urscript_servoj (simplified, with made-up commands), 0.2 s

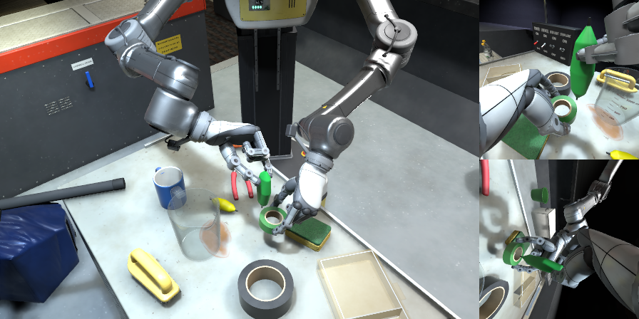R joints 65 41 -45 69 117 -58 -124, 817 -104 214, 67 48 -56, -59 81 -1, 7, tips 16 34 134, 17 66 135, 7 48 67, -11 47 60. L joints 69 22 -78 62 50 -27 86, 827 -75 87, 0 -61 -79, -100 0 0, 41, tips 12 -10 134, 17 -86 135, 7 -48 67, -11 -46 60. Torso joints 712. Camera 1418 -155 796, -75 1 -66, 5 100 -5
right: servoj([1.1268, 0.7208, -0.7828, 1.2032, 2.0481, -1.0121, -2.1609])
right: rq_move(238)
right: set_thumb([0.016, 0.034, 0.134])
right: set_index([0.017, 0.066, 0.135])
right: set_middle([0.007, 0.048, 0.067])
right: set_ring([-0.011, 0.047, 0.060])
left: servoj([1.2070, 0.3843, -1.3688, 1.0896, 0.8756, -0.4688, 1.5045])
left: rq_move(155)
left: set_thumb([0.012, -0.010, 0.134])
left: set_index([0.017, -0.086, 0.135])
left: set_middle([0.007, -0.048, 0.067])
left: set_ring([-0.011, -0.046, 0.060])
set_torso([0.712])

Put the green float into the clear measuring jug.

right: servoj([1.1725, 0.8037, -0.8028, 1.2180, 2.0365, -1.0433, -1.9716])
right: rq_move(255)
right: set_thumb([0.015, 0.038, 0.133])
right: set_index([0.017, 0.062, 0.134])
right: set_middle([0.007, 0.048, 0.068])
right: set_ring([-0.011, 0.046, 0.061])
left: servoj([1.1982, 0.4126, -1.3656, 1.1135, 0.8810, -0.4662, 1.4946])
left: rq_move(193)
left: set_thumb([0.011, -0.025, 0.133])
left: set_index([0.018, -0.072, 0.134])
left: set_middle([0.007, -0.048, 0.068])
